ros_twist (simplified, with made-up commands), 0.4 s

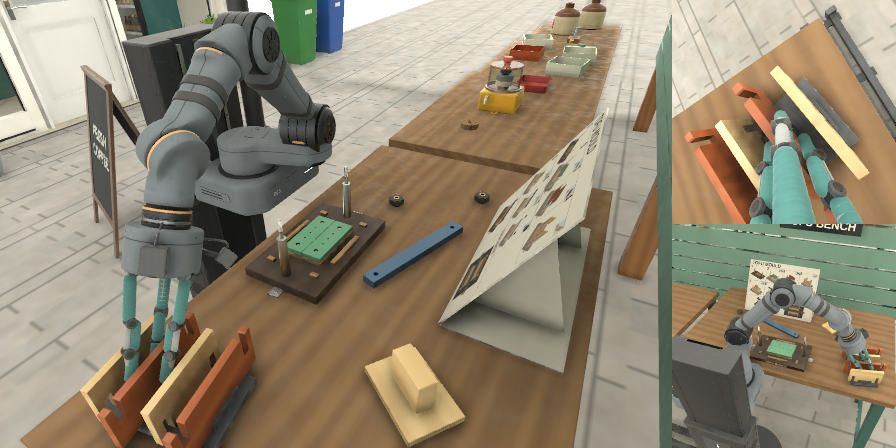R 316 -508 64, 11 -51 -85, -98 -21 0, 35. Base. Camera 746 -681 546, -45 69 -56, 85 52 -4

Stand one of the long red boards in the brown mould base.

twist: {linear: {x: 0.000, y: 0.000, z: 0.000}, angular: {x: 0.00, y: 0.00, z: 0.00}}
gripper: {position: 0.009}
cmd_vel: {linear: {x: 0.000, y: 0.000}, angular: {z: 0.000}}
